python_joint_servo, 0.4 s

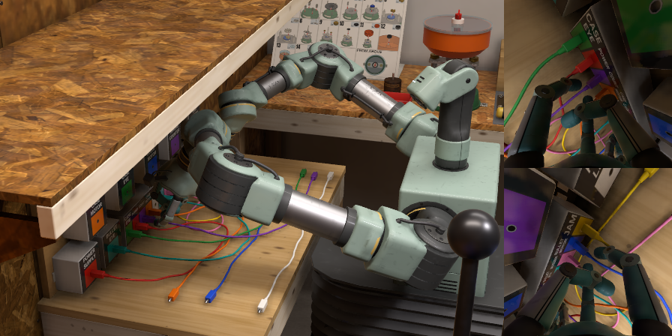R joints 118 24 -110 96 -121 82 51, 620 -103 43, 53 -1 -85, -85 1 -53, 28, tips 0 28 102, 17 10 147, -17 9 147. L joints 114 20 -105 92 -123 88 49, 622 68 44, 51 1 -86, 86 2 51, 29, tips 0 -28 102, 17 -10 146, -17 -10 146. Torso joints 46. Base. Camera -33 1433 846, 28 -86 -42, -95 -30 -1
right.servo_j([2.053, 0.423, -1.917, 1.680, -2.111, 1.437, 0.894])
right.gripper.move(0.028)
right.move_thumb(0.000, 0.028, 0.102)
right.move_index(0.017, 0.010, 0.147)
right.move_middle(-0.017, 0.009, 0.147)
left.servo_j([1.994, 0.343, -1.826, 1.599, -2.148, 1.534, 0.858])
left.gripper.move(0.029)
left.move_thumb(0.000, -0.028, 0.102)
left.move_index(0.017, -0.010, 0.146)
left.move_middle(-0.017, -0.010, 0.146)
torso.move(0.046)
base.move(0.000, 0.000, 0.000)

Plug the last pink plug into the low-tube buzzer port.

right.servo_j([2.145, 0.375, -1.973, 1.713, -2.152, 1.659, 1.161])
left.servo_j([2.140, 0.380, -1.866, 1.866, -2.199, 1.809, 1.246])
